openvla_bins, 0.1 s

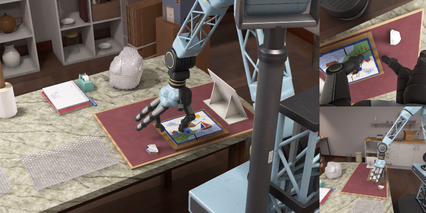R 45 73 1853, -9 85 51, -99 -3 -13, 48, tips 0 -37 176, 30 125 157, 0 35 178, -30 124 157. Base. Camera 1878, -2 -85 -53

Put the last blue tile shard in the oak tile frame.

123 130 125 129 152 141 81 128 128 128 128 128 128 128 128 128 128 128 128 128 128 128
